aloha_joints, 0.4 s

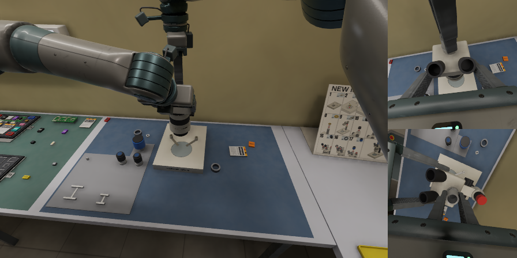R joints 126 -9 -124 58 -38 82 129, 652 103 314, 0 0 -100, 98 22 0, 31. L joints 111 33 -98 132 61 -87 100, 604 105 265, 71 -2 -71, -3 -100 0, 98. Torso joints 600. Base. Camera 140 9 580, 75 7 -66, 9 -100 0
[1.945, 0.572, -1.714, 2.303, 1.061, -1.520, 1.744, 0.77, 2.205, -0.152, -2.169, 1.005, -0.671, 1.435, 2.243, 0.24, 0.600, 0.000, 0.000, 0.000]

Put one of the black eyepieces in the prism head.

[1.949, 0.571, -1.711, 2.305, 1.069, -1.527, 1.752, 0.92, 2.207, -0.156, -2.170, 0.993, -0.667, 1.445, 2.249, 0.36, 0.600, 0.000, 0.000, 0.000]
